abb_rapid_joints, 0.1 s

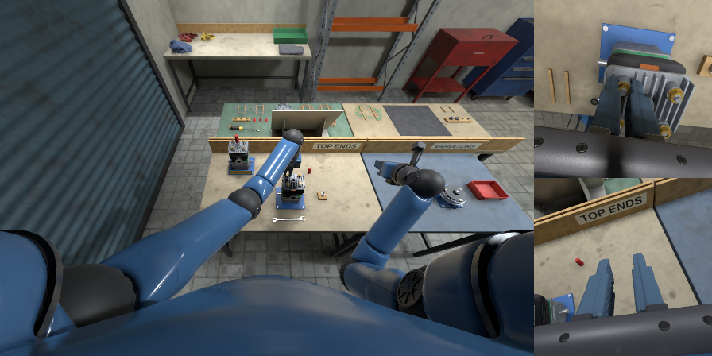R joints 36 9 129 21 -90 163, 521 -437 377, 78 -12 -62, -16 -99 0, 24. L joints -31 46 50 0 -96 -152, 602 -99 208, 0 0 -100, -5 -100 0, 13. Torso joints 843. Base. Head 0 56. Camera 102 0 907, 56 0 -83, 0 -100 0
T_ROB_R: MoveAbsJ [35.9,8.7,129.5,20.9,-89.8,162.6], vmax, fine, tool0;
T_ROB_R: g_MoveTo 24.0;
T_ROB_L: MoveAbsJ [-31.2,46.4,49.9,-0.1,-96.1,-151.8], vmax, fine, tool0;
T_ROB_L: g_MoveTo 12.8;
Set_torso [843.2];
Set_base [0.0,0.0,0.0];
Set_head [0.0,56.0];

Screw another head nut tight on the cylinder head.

T_ROB_L: MoveAbsJ [-31.2,46.4,49.9,-0.1,-96.1,-152.3], vmax, fine, tool0;
T_ROB_L: g_MoveTo 27.8;
Set_base [-0.1,-0.2,0.0];
Set_head [-0.1,55.9];
